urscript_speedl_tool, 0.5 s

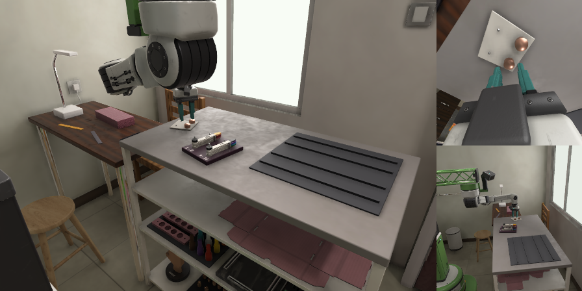R -141 413 1142, 0 100 0, 93 0 38, 36. Base. Camera 1321, -1 44 90, 100 1 0

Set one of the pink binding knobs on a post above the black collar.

speedl(in_tool([0.000, -0.001, 0.014, 0.01, 0.00, -0.01]), a=5)
rq_move(157)
set_base([0.000, 0.000, 0.000])
